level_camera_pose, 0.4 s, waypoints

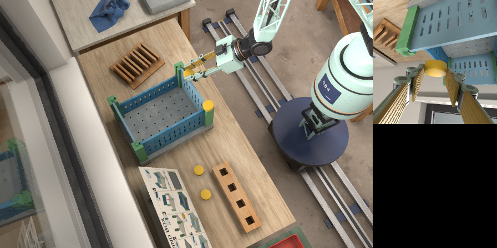R -15 1250 795, -79 62 0, 0 -1 -100, 46. Camera 1545, -2 92 40, 100 3 0
R496813449421562500500499400046

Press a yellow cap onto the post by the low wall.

R487817468421562503496500400036
